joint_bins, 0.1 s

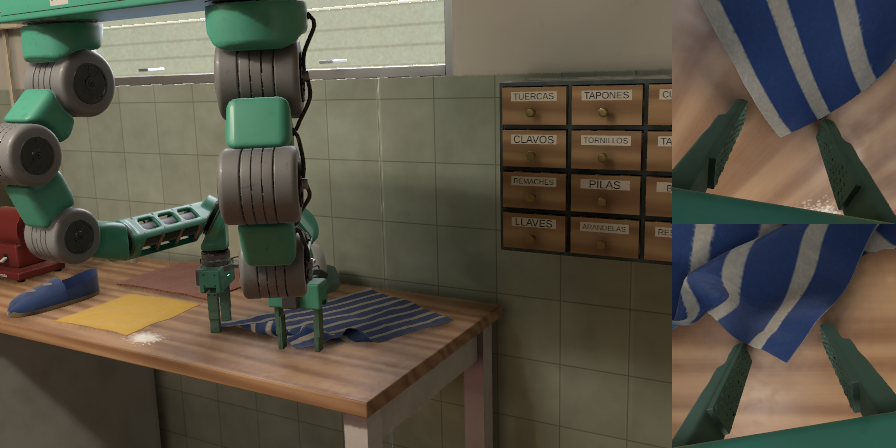R joints -38 -29 51 69 144 112 162, 311 5 6, 0 0 -100, 34 -94 0, 68. L joints 3 -47 57 79 145 109 82, 324 252 6, 0 0 -100, -87 -50 0, 68. Torso joints 450. Base. Camera -844 -1056 579, 76 62 -20, 63 -78 -5

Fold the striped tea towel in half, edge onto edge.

128 128 128 128 128 128 129 141 128 128 128 128 128 128 128 142 128 128 128 128
